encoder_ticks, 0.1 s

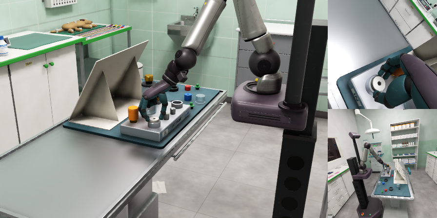R joints -6 24 35 126 -105 17 108, 402 260 89, -1 2 -100, 89 46 0, 33, tips 14 23 124, 22 72 125, 6 71 125, -10 43 56, -22 42 51. Torso joints 740. Base. Camera -77 1448 635, 32 -87 -37, -94 -35 0
1976,2320,2444,3487,850,2242,3271,33,14,23,124,22,72,125,6,71,125,-10,43,56,-22,42,51,740,0,0,2048

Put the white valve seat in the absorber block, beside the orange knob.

1975,2320,2445,3487,852,2242,3271,45,14,16,124,23,77,125,7,76,125,-10,41,62,-22,41,54,740,0,0,2048
